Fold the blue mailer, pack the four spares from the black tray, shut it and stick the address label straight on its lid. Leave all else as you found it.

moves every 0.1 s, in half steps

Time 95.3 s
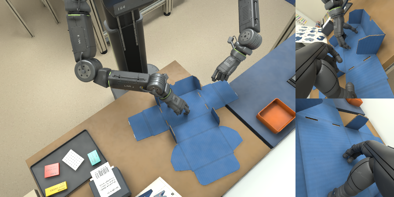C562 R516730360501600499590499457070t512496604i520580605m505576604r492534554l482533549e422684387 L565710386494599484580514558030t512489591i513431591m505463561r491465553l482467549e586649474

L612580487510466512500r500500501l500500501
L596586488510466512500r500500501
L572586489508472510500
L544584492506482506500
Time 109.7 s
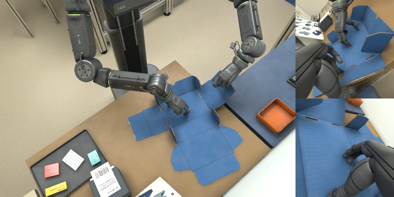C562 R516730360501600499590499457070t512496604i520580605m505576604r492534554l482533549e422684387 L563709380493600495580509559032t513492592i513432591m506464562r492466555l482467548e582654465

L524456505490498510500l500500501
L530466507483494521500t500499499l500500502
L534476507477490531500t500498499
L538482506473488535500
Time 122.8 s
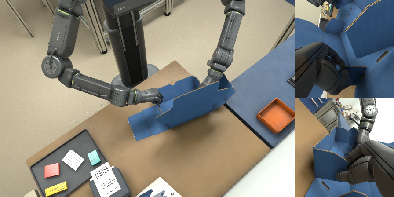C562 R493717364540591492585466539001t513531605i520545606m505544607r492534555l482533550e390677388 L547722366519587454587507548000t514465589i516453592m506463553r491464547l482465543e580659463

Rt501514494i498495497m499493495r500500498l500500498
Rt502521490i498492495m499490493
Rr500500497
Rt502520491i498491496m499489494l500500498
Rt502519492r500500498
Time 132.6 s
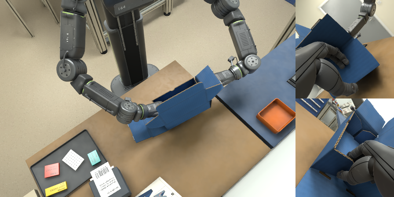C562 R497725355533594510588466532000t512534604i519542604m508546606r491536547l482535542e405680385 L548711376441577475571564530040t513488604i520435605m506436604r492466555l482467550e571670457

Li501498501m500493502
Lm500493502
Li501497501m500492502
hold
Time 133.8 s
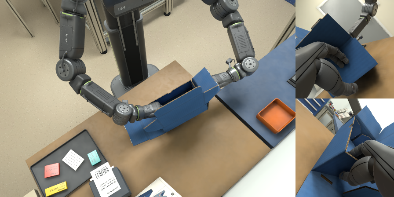C562 R495726354545589505583456535000t508535603i522539603m506546606r491536547l482535542e403682388 L545712374441577476571564529043t513488604i520432605m505433605r492466555l482467550e570670456

R482514495487500475500
R480514493489502478500i495491495m498481489
R478514493489502480500 Li501499500
R480512493491500484500i495488493 Lm501494501
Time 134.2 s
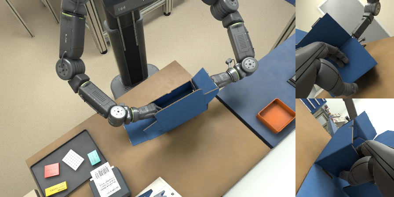C562 R492727352556583500577448537000t509536603i518543604m505546606r492537548l482535542e400686392 L545712374441577476572564529045t513488604i520431605m505429606r492466555l482467550e570670456

R486512497494500488500t508526486i497485493 Li500501500m501495501
R492508500 Li499502500m501498500
Ri498483491 L498502502500500498500i499503500
Lm501500500
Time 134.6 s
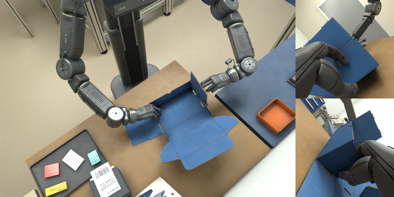C562 R491727352559581499575446538000t510536603i519543605m505546606r492537548l482535542e400687393 L545712374441577476572563529045t513488604i520433605m506429606r492466555l482467550e570670456

Lm500501500
Lm500502500
Lm500502500
L502498504500498498500m500502500
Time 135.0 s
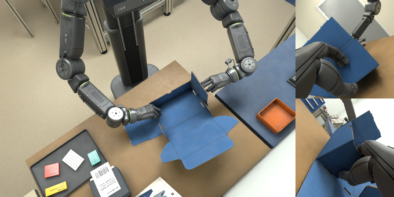C562 R491727352558581499575446538000t510536603i519544605m505546606r492537548l482535542e400687393 L545712374442578476572563529043t513488604i520433605m506431606r492466555l482467550e570670456

R498506502500498502500 L514496511502490498500m500502500
R498506502502498508500t506525487i497483491e504490488 L529496519502482498500e526492539
R500506502504498512500 L543496526502478498500
R500506502505498518500 L553502530502476496500m499501500
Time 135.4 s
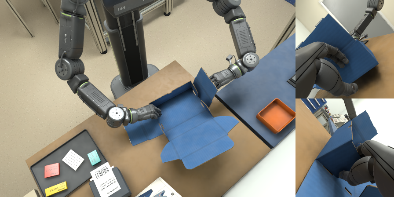C562 R491727352555584501577449538000t509536603i519544605m505546606r491537547l482535542e400685392 L550712377445579472570562536042t513488604i520433605m506433606r492466555l482467550e574669462

R502506500507498522500 L559512534504476492500
R502508498509496524500 L562524536508476488500
R502508498511496526500 L560538536509476486500
R502508498511496526500 L560546536509476486500m500499500
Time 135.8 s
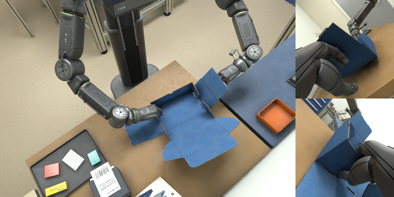C562 R492727352543590506583458537000t509536603i519544605m505546606r491536547l482535542e402682388 L560716383455583468568556548042t513488604i520433605m505434606r492466555l482467550e578668471

R500508498509496526500i496482490 L560548536511476486500
R500508498507498522500 L566538537511476486500e514490539
Rt506524488 L576518541511480488500e517478533
L582488541508486490500e521470531
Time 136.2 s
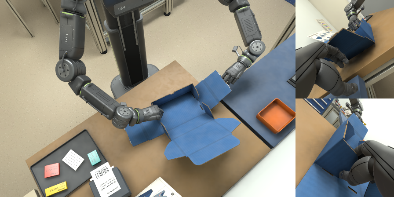C562 R492727352533594509587466536000t509536603i520543605m505546606r491536547l482535542e404679385 L572722389465588468565547560042t513488604i520433605m505433606r492466555l482467550e580667477

L571450533504492494500e523462531
L551418522500496498500e525456529
L526396509
L510386498
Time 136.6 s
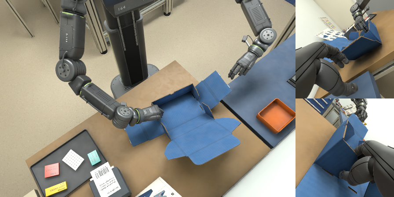C562 R492727352533594509587466536000t509536603i520543605m505546606r491536547l482535542e404679384 L581709392467589468564546562042t513488604i520433605m505433606r492466555l482467550e584660483

L493384486500500502500
R496508498 L487398483
L487432487
Ri495481489
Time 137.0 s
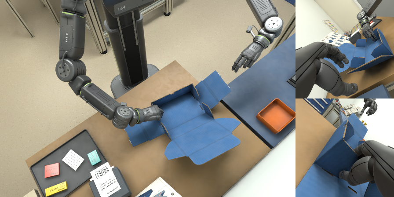C562 R492727352533594509587466536000t509536603i520543605m505546606r491536547l482535542e405679384 L580694390467589468564546562042t513488604i520433605m505433606r492466555l482467550e586654485

R496508500502500500500
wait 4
Rt505523489 L498498500
L498498502
hold
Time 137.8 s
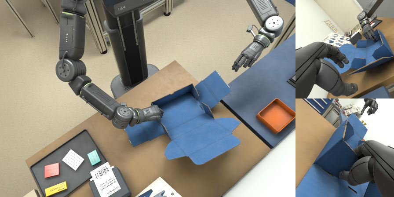C562 R492727352533594510587466536000t509536603i520543604m505546606r491536547l482535542e405679384 L580694390466588468563547562042t513488604i520433605m505433606r492466555l482467550e586654485

hold
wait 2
Ri495480488m498483490 Lt500502500i500498500m500502499
Lt500508501i498491501m499514492
Lt500516500i496483500m499525479
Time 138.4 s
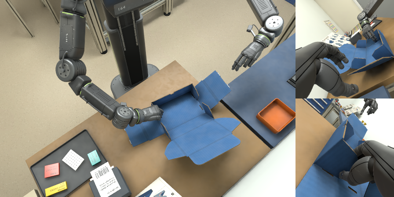C562 R492727352533594510587466536000t509536603i519543604m507545606r491536547l482535542e405679384 L580694390466588468563547562045t513492605i519428606m504441601r492466555l482467550e586654485

Lt500519499i495483499m500527465
Rm497484491 Lt500516498i495486497m502517469
hold
Li498496499m500502492
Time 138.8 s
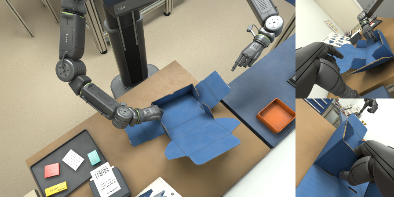C562 R492727352533594510587466536000t509536603i519543604m506546606r491536547l482535542e405679384 L580694390466588468563547562060t512510603i513412604m505463567r492466555l482467550e586654485

Lm500501495
Rm498483490 Lm500500496
R496506500 L494500498t500497501i499509501
R498500500502496502500 L484510493498504500500t500492501i500512497
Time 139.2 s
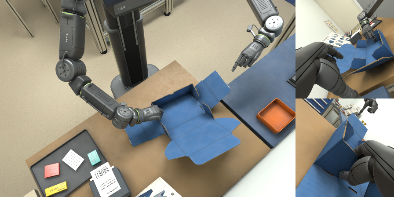C562 R492727352533594510587466536000t509536603i519543604m506545606r491536547l482535542e405679384 L579694390466588468563547562058t512510603i512416605m505464563r492466555l482467550e586654485

R498492502 L473522487498506502500t500489497i500511495
R496486506498496498500 L467532481498508502500t500489494i500510488
R494478512494498496500 L463534481498508502500t500489488i500511490e491518472
R489476516488498492500 L463534483498508502500t501489489i501511493e491516472
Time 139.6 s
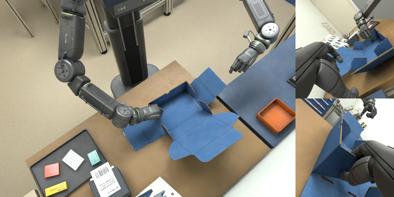C562 R492725352533594509586466538000t507535603i519540603m506546606r491536547l482535542e403678384 L575699387464588468565548558035t513495596i513431593m505464563r492466555l482467550e585657482

R487474521484498493500t509524489 L463532485498506502500t501488492i501503497
R487476523484498491500 L465530485498506502500t500496496i500502499
R487480523486500493500 L467532485498506500500t500498498i500502499
R489486518490500494500 L469528485t500499499i500501499
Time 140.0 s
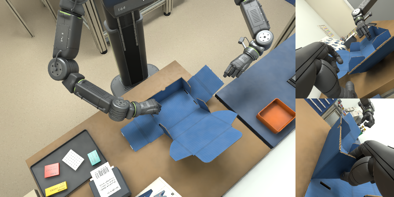C562 R490721355537593500584466542000t506535603i518538603m506546606r491536547l482535542e397678386 L569704385462587469567549555026t513488590i513435591m505464563r492466555l482467550e584659478

R491490514492500496500t511525488i497486490m497482489 L471526487t500493499i501506498m500500498r500500499l500500499
R494494510 L474524489t500498500i500501500m500500499r500501500l501500500
L474524491t500497500i500505500r500500499
L476522491t501491498i501509497m500500498r500500498l500499498
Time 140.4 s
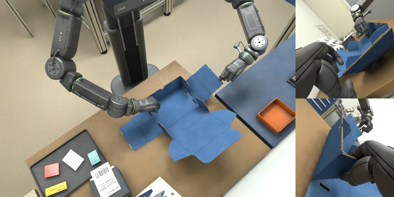C562 R489721357538592498584466543000t506535603i518538602m507546606r491536547l482535542e394678387 L565709382462587469567550555020t513484590i514439591m505464562r492466555l482467550e582662476

Rt512525488i497486491 L476522491t500501501i500498501m500500501r500500501l500500501
L476520491r500500501l500500501
L476520491t500506501l500500501
hold
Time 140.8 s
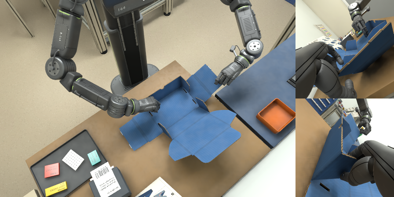C562 R489721357538592498584466543000t506535603i518538602m507546606r491536547l482535542e394678387 L561712381462587469567549555022t513484591i514436592m505464562r492466556l482467550e581664474

hold
Rt513525487m497482488
hold
hold
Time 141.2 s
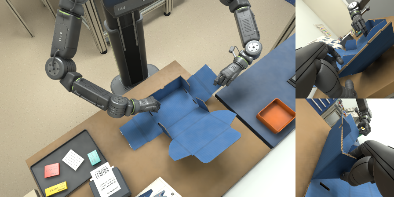C562 R489721357538592498584466543000t506535603i518538602m506546606r491536547l482535542e394678387 L561713380462587469567549555023t514485590i514436592m505464562r492466556l482467550e580665474

Rt514525488m497480487
hold
R498498502
L500498504
hold
